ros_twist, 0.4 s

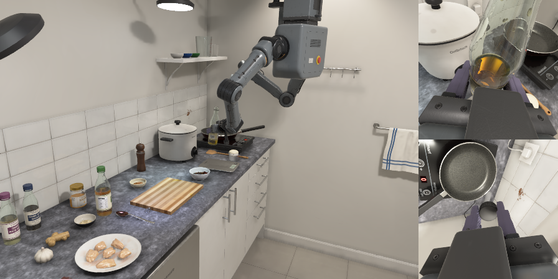R 499 -45 405, 53 1 -85, 67 61 42, 32. L 405 232 208, 85 -38 -38, -43 -90 -7, 60. Base. Camera -827 1715 708, 62 -73 -28, -76 -65 1

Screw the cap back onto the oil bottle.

right_twist: {linear: {x: -0.003, y: 0.004, z: -0.004}, angular: {x: -0.49, y: -0.03, z: 0.78}}
right_gripper: {position: 0.000}
left_twist: {linear: {x: 0.167, y: -0.175, z: 0.046}, angular: {x: 0.11, y: -0.45, z: -0.36}}
left_gripper: {position: 0.050}
cmd_vel: {linear: {x: 0.000, y: 0.000}, angular: {z: 0.000}}
